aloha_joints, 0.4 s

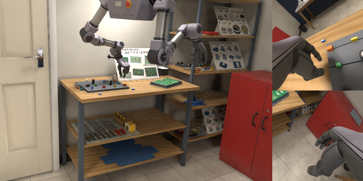R joints -15 3 140 0 -100 0, 313 -287 283, -21 -5 -98, 98 0 -21, 60, tips 15 9 125, 24 84 126, 5 84 125, -14 85 122, -36 84 110. L joints -23 33 103 68 -71 -88, 251 334 81, 3 1 -100, -9 100 0, 10, tips 15 -29 125, 22 -64 126, 5 -44 74, -11 -40 66, -27 -38 59. Torso joints 659. Base. Camera -1194 -1232 564, 69 67 -27, 71 -70 6
[-0.404, 0.575, 1.802, 1.194, -1.245, -1.541, 0.10, 0.015, -0.029, 0.125, 0.022, -0.064, 0.126, 0.005, -0.044, 0.074, -0.011, -0.040, 0.066, -0.027, -0.038, 0.059, -0.261, 0.053, 2.443, -0.002, -1.746, 0.003, 0.63, 0.015, 0.009, 0.125, 0.024, 0.084, 0.126, 0.005, 0.084, 0.125, -0.014, 0.085, 0.122, -0.036, 0.084, 0.110, 0.659, 0.000, 0.000, 0.000]

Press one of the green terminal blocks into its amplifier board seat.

[-0.428, 0.582, 1.787, 1.214, -1.267, -1.580, 0.10, 0.015, -0.029, 0.125, 0.022, -0.064, 0.126, 0.005, -0.044, 0.074, -0.011, -0.041, 0.066, -0.027, -0.038, 0.059, -0.260, 0.046, 2.442, -0.008, -1.745, -0.003, 0.63, 0.015, 0.009, 0.125, 0.024, 0.084, 0.126, 0.005, 0.084, 0.125, -0.015, 0.086, 0.122, -0.036, 0.084, 0.110, 0.659, 0.000, 0.000, 0.000]
